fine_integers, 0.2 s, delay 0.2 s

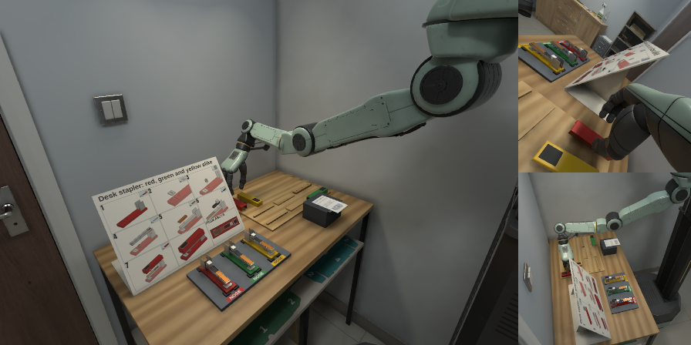R 747 22 876, 0 2 -100, -5 100 2, 44, tips 19 24 149, 31 87 150, 8 88 150, -13 49 80. Base. Camera -30 630 1383, 66 -63 -41, -70 -71 -2
74730,2206,87564,749,-31397,-324,4445,1922,2413,14855,3052,8724,14986,781,8810,14961,-1333,4854,8006,0,0,0

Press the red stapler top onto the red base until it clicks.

74744,2206,83832,748,-31415,-320,4460,1932,2398,14854,3056,8756,14988,784,8827,14964,-1333,4902,7978,-10,-1,0
